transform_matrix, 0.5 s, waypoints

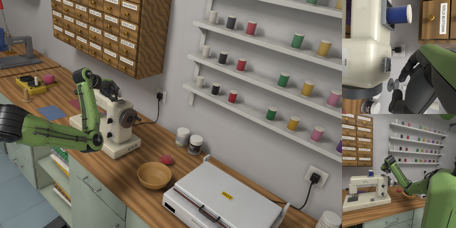R 513 -477 345, -7 -74 -67, 99 -10 2, 9, tips 18 30 107, 18 62 109, 6 45 64, -10 42 57. Camera -728 -587 984, 86 -12 -49, -6 -99 13
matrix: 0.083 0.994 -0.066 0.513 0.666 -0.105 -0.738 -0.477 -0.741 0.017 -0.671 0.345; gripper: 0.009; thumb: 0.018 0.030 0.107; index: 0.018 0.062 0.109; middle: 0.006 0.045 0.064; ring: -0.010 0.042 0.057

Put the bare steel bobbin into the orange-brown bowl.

matrix: 0.241 0.943 -0.231 0.416 0.614 -0.333 -0.715 -0.488 -0.751 0.030 -0.659 0.249; gripper: 0.000; thumb: 0.017 0.034 0.105; index: 0.019 0.057 0.107; ring: -0.010 0.041 0.058
